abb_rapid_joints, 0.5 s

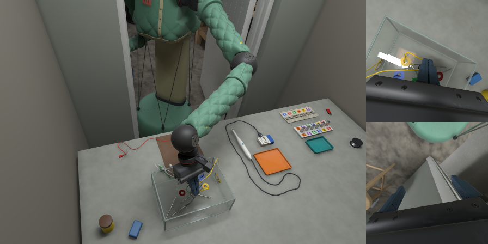R joints -34 4 -11 143 1 -100 1, 306 -158 674, 13 10 -99, -18 98 8, 110. L joints 72 46 -69 61 51 -81 -110, 1009 613 920, 25 36 -90, 82 -57 0, 1. Torso joints 673. Camera 1409 685 1678, -65 -23 -72, -39 92 6
T_ROB_R: MoveAbsJ [-34.0,3.5,-11.1,142.9,1.2,-100.2,1.0], vmax, fine, tool0;
T_ROB_R: g_MoveTo 110.0;
T_ROB_L: MoveAbsJ [72.5,46.1,-69.2,61.1,50.9,-80.9,-110.1], vmax, fine, tool0;
T_ROB_L: g_MoveTo 0.9;
Set_torso [672.6];

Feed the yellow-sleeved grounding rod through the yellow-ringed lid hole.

T_ROB_L: MoveAbsJ [72.4,46.2,-69.2,61.2,50.9,-81.0,-110.1], vmax, fine, tool0;
T_ROB_L: g_MoveTo 3.1;
